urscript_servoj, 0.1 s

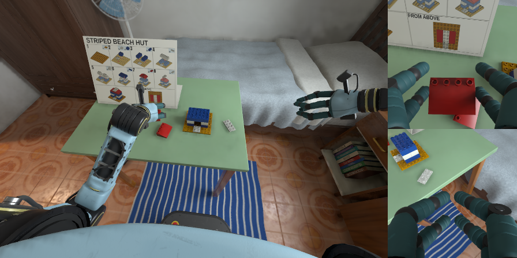R joints 17 50 9 103 86 -86 52, 515 -318 904, 45 59 -67, 79 -61 0, 4, tips 19 -10 131, 19 10 131, -19 11 131, -19 -11 131. L joints 4 19 -16 135 -5 -90 121, 499 222 837, 75 13 -65, 16 -99 -1, 58, tips 19 37 131, 19 -37 131, -19 -38 131, -19 38 131. Torso joints 572. Base. Camera 125 7 1262, 58 7 -81, 12 -99 0
servoj([0.3002, 0.8741, 0.1578, 1.8063, 1.5062, -1.5051, 0.9043]) # right
rq_move(245) # right
set_thumb([0.019, -0.010, 0.131]) # right
set_index([0.019, 0.010, 0.131]) # right
set_middle([-0.019, 0.011, 0.131]) # right
set_ring([-0.019, -0.011, 0.131]) # right
servoj([0.0775, 0.3360, -0.2751, 2.3507, -0.0851, -1.5652, 2.1060]) # left
rq_move(123) # left
set_thumb([0.019, 0.037, 0.131]) # left
set_index([0.019, -0.037, 0.131]) # left
set_middle([-0.019, -0.038, 0.131]) # left
set_ring([-0.019, 0.038, 0.131]) # left
set_torso([0.572])
set_base([0.000, 0.000, 0.0000])

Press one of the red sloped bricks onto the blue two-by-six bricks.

servoj([0.3022, 0.8748, 0.1574, 1.8063, 1.5067, -1.5063, 0.9058]) # right
rq_move(244) # right
set_thumb([0.019, -0.011, 0.131]) # right
servoj([0.1134, 0.3850, -0.2352, 2.3586, 0.1308, -1.5166, 1.9673]) # left
set_thumb([0.019, 0.037, 0.132]) # left
set_index([0.019, -0.037, 0.132]) # left
set_middle([-0.019, -0.032, 0.130]) # left
set_ring([-0.019, 0.032, 0.131]) # left
set_torso([0.571])
set_base([0.000, 0.000, 0.0005])
